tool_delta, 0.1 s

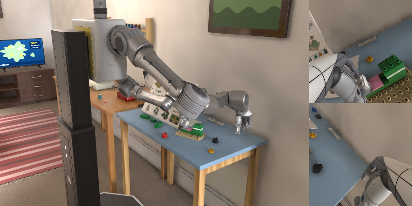R 430 577 1301, 1 100 1, 60 -1 80, 29, tips 15 19 122, 17 81 124, 7 47 80, -11 44 71. L 178 632 1549, 0 100 0, -54 0 -84, 15, tips 16 -29 121, 18 -71 122, 7 -49 68, -11 -47 60. Base. Camera 687, 0 31 95, 100 1 0

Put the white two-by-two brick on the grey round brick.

R500500500500500500501t500500500i500500500m500500499r500500500 L498500502500500500485t500500499i505501500m500501500r500500500 B500500500
